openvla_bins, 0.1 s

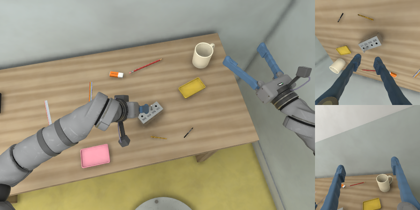R 269 -155 704, -47 -79 40, 88 -37 31, 124. L -67 15 814, 30 -1 95, -95 3 30, 36. Camera 919, 1 -38 -92

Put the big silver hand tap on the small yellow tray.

128 128 128 128 128 128 255 135 127 138 137 119 140 74
